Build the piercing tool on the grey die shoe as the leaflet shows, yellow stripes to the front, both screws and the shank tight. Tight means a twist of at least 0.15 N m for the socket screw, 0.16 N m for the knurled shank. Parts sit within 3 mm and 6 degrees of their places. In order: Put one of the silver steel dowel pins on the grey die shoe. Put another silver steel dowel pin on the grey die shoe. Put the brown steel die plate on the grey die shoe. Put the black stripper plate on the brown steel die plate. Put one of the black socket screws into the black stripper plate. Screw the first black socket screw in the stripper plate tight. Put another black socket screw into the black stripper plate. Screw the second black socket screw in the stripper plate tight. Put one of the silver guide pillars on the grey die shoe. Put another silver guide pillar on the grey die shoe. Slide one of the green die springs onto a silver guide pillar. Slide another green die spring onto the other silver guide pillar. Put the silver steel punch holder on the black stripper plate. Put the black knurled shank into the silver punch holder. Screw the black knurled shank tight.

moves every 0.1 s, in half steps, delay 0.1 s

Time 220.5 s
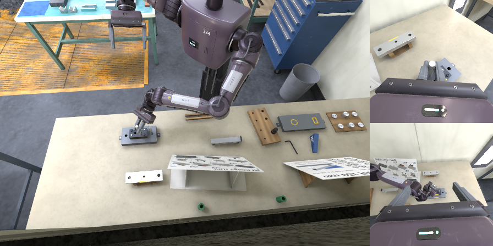C561 R448629405501565424400494493110e422617519 L436729363452564439422501562015e539671367

L422488516
L419506515
L434528512500502503500
L454544509
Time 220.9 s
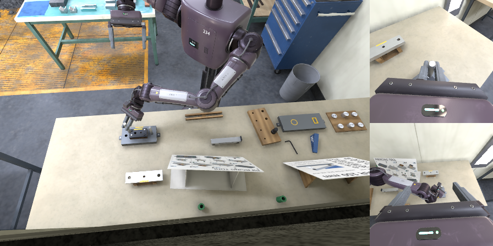C561 R447629405501565424400494493110e422617518 L417731367452564439422501562015e524669378

L479544505
L497536502498500501500
L504526499
L504516499
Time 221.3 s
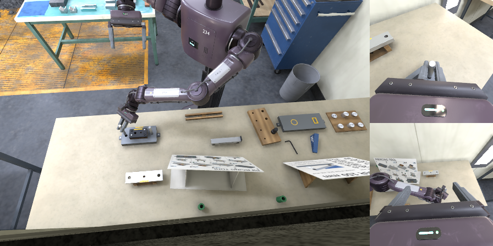C561 R447629405501565424400494493110e422616518 L413740367452563439422501562015e521671384

L504506502
hold
hold
hold
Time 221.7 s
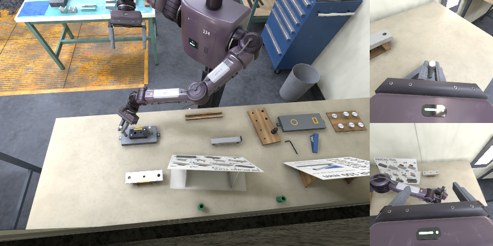C561 R447629405501565424400494493110e422617518 L413741367452563439422501562015e520671384

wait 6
L503498500
L503502500501500502500
L503504500
L504506499
